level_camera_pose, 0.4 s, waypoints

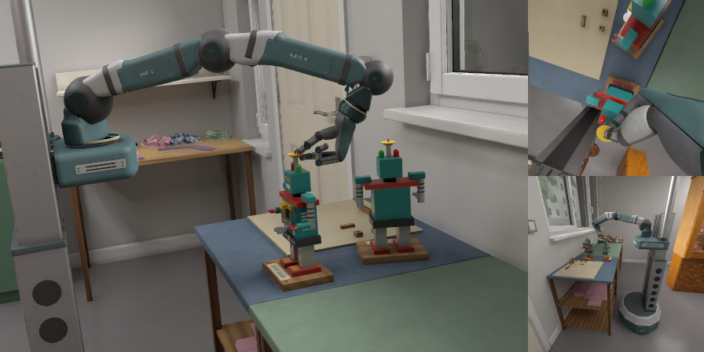R 71 265 1369, -95 27 17, 27 96 -2, 0, tips 15 36 125, 16 52 126, 6 44 65. Base. Camera 557, -2 22 98, 100 8 0
R518566592405527517527596498000t500500500i500500500m500500500 B500500500

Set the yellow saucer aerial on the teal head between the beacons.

R518567592405527517527596498000
